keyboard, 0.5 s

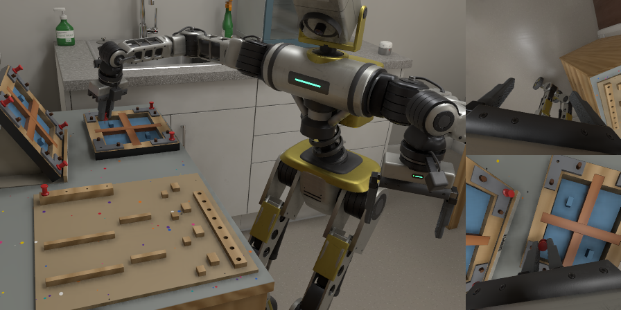R -368 567 1376, -22 96 17, 62 0 78, 15. L 329 466 700, 0 100 0, -96 0 30, 110. Base. Camera 671, 2 45 89, 100 -6 0

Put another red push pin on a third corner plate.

R> a53 w104 x15
